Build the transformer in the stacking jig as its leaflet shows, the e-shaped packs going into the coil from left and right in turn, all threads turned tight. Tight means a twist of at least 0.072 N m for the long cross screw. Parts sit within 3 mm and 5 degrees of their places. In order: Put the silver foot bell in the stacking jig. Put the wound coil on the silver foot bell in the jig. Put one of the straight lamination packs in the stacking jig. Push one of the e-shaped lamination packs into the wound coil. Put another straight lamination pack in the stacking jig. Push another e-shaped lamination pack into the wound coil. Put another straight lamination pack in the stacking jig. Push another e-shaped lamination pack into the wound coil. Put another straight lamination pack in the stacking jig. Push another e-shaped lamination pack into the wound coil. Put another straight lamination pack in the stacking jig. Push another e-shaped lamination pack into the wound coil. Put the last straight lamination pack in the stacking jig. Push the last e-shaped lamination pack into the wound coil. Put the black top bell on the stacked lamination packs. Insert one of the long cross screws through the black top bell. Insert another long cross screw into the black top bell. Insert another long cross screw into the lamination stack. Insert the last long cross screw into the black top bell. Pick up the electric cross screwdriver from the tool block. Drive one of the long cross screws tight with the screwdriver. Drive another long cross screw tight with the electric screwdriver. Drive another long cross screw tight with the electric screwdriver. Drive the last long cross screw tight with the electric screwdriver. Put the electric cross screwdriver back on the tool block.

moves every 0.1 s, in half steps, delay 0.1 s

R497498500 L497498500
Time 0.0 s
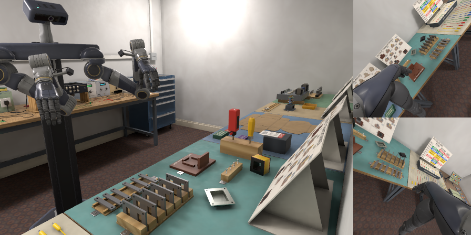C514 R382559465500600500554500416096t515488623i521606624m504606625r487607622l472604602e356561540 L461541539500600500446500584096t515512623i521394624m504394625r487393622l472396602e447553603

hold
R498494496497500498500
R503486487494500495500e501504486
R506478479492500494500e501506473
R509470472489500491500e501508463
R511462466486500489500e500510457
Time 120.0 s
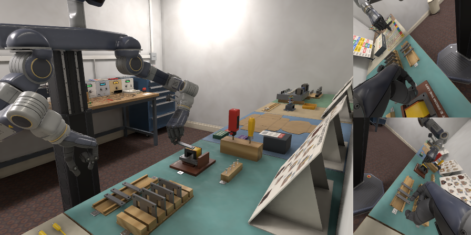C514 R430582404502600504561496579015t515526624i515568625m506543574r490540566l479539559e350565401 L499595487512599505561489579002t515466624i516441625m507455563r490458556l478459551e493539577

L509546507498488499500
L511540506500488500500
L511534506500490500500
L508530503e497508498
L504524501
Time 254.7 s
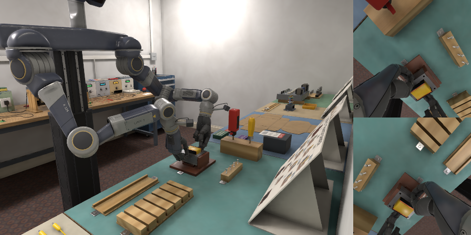C514 R511600481554547569471588462000t521566610i521579625m504578625r491533568l480534562e423569424 L523600496446547430471412463000t521434610i521420626m505418629r491467567l480466562e482556574

R502500497m500508501 L502500494e508492499
R498500493m500508502 L503498500m501504500
R488498486 L507494511m501503500
R481494482m500502501 L511490519m500503500
R484494488m500495499 L506492515
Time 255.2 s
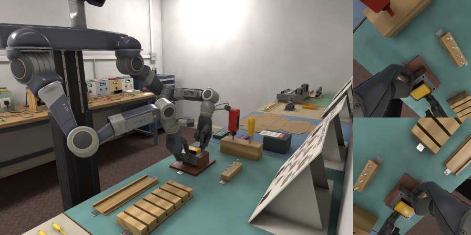C514 R511599479554547569471588463002t521566610i521580625m504587626r491533568l480534562e423569423 L524599497446547430471412463000t521434610i521420626m505420630r491467567l480466562e483554574

Rm500494499
hold
hold
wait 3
L496498499
hold
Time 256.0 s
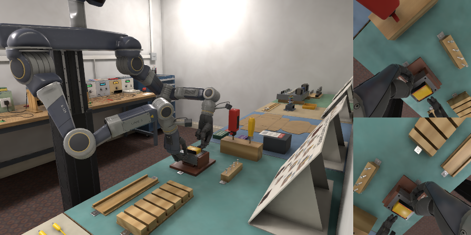C514 R509599478554547569471588463000t521566610i521580625m504581626r491533568l480534562e421570423 L525598498446547430471412463000t521434610i521420626m505421630r491467567l480466562e483554574

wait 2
R484484485
R469468468e484504478
R458444460500498500500
R455426460497492498500
R460432467486474492500
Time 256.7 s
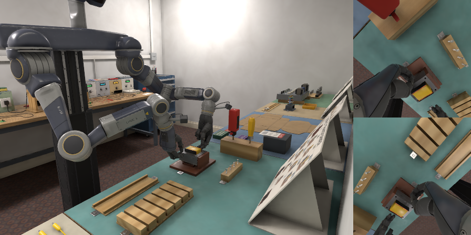C514 R504592472554547570471588463000t521566610i521580625m504581626r491533568l480534562e418571419 L525598498446547430471412463000t521434610i521420626m505421630r491467567l480466562e483554574

R470450474475456486500
R479470481469448484500
R485484486469446484500e513474470 L498500499
R490492490469446484500e511476470
R492494491471448482500e510478475
